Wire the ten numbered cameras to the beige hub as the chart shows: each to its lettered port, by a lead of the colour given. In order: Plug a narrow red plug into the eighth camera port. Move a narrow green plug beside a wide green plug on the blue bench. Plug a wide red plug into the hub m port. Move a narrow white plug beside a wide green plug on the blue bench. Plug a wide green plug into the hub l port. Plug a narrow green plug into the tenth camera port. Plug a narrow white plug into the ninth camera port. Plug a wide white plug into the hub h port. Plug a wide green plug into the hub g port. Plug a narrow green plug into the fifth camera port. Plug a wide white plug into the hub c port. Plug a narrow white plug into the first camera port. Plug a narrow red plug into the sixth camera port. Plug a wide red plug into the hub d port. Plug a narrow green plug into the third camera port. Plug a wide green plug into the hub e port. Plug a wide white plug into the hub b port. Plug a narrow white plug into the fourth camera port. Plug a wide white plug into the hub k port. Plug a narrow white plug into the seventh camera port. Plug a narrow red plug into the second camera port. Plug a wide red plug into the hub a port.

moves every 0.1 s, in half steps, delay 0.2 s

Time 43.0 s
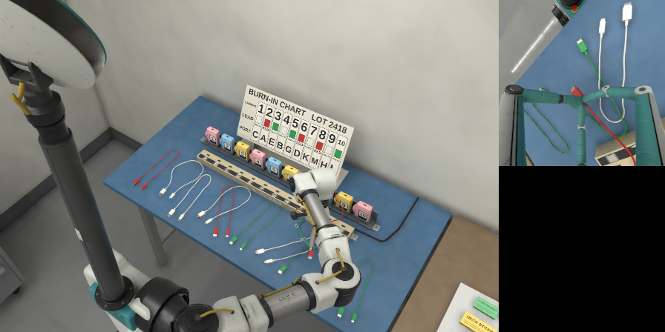C549 R537869472491594467526534590001t500496665i507503667m493503667e542790404

hold
hold
R506478508512504493500
R514462518527508486500
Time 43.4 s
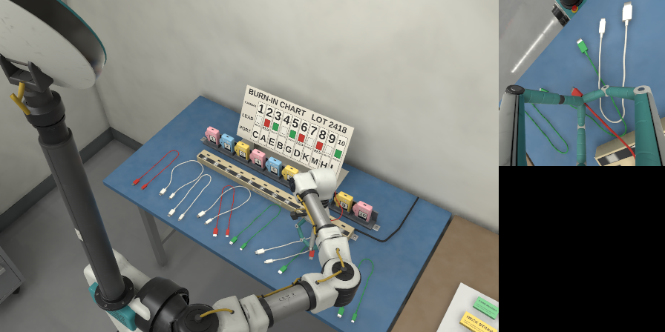C549 R537869472491594467526534590000t500497665i507503668m493503667e542790404

R526450524537510479500
R530452524539512479500
R534456529541512478500
R537460530541512478500
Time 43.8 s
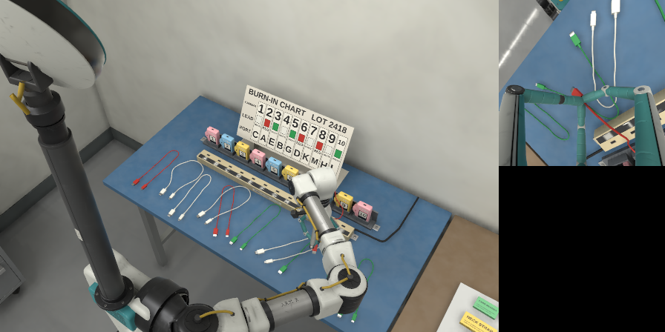C549 R542861478501599489535510593000t500497665i507503668m493503667e546787395

R539466529539512479500
R540470531539512480500
R543476533539510480500
R544482535539510479500
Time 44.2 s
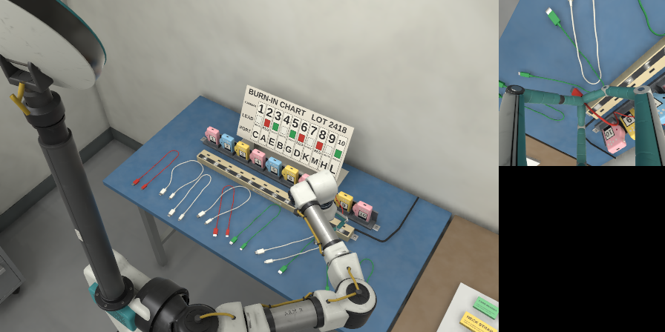C549 R551856485514598512541483589000t500497665i507503668m493503667e549787386

R545488537539512479500e505514461
R546496539539512479500
R546506539541512478500
R541516539541510478500
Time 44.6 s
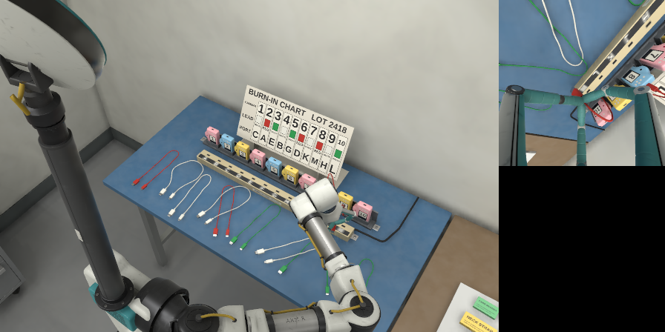C549 R559854492526592531544461581000t500497665i507503668m493503667e550790379

R536528537541512478500
R531538535539510479500
R521546528528508483500
R514546522
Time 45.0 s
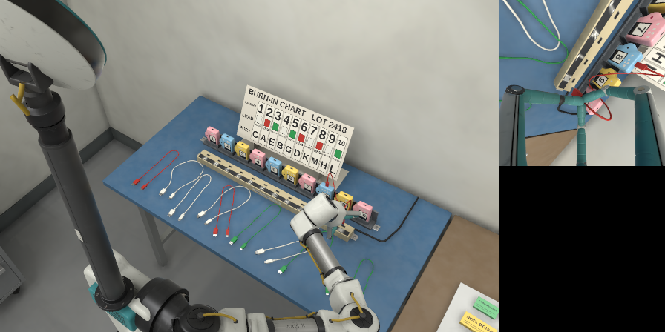C549 R568858501541576550542435563000t500497665i507503668m493503667e548798374

R508530514
R502514505
R498502501
hold
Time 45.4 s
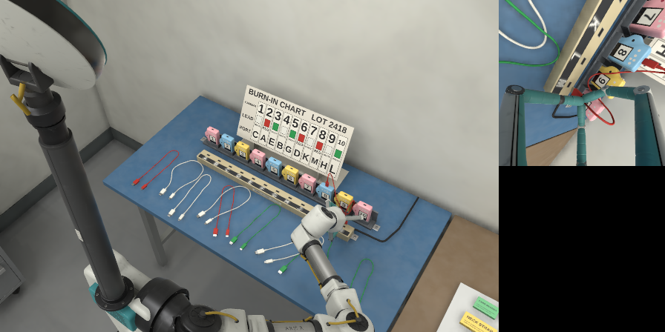C549 R570864504544573553541432561000t500497665i507503668m493503667e546803375

hold
hold
R496500500505506502500
R496502500509512505500
R496504500510516507500e496508502
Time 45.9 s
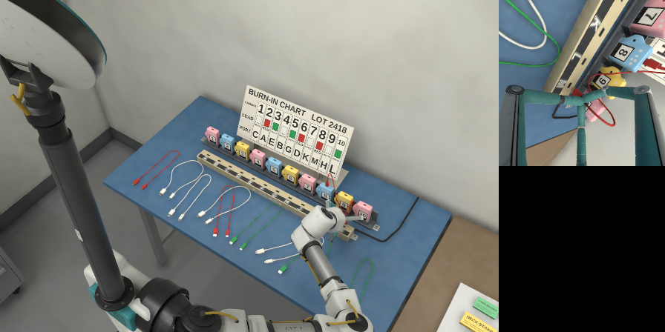C549 R570864504544572553543431559000t500497665i507503668m493503667e546804375

R498504501510516507500
R498506501507512506500
R497508499
hold
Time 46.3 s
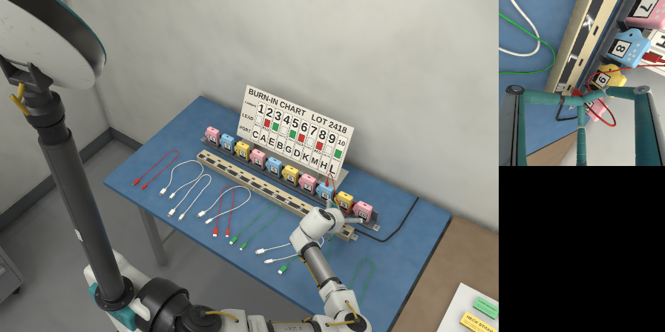C549 R570865504546571553550430551000t500498664i507503668m493503667e546805375

hold
hold
R497498499
R497492497
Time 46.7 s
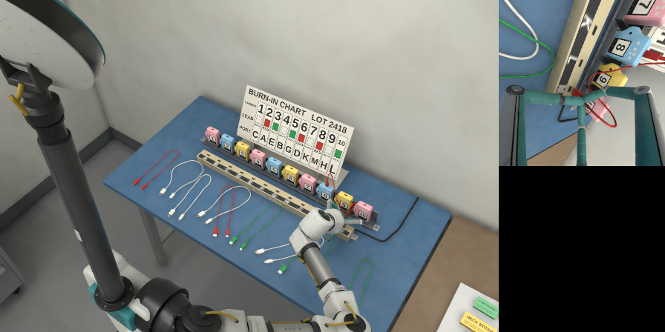C549 R570865504546571553551430550000t500498664i507503668m493504667e545806375

R493492494
R492492492
R493496494
hold
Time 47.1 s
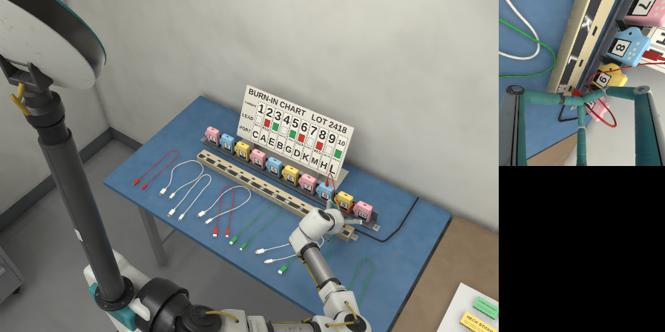C549 R569865503546571553551430551000t500498665i507503668m493503667e546805375

R497502499
R497506499
R497506499
hold
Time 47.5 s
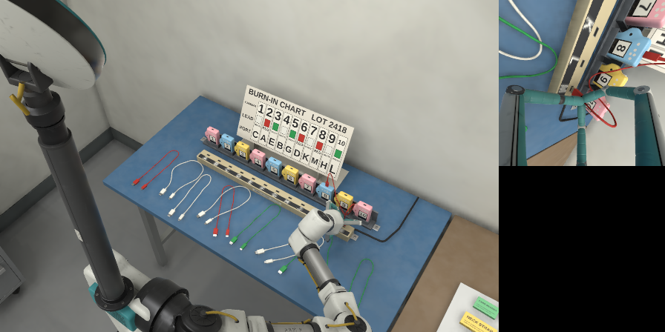C549 R569865503546571553550430551000t500498665i507503668m493504667e546806374

R496504502
hold
hold
hold
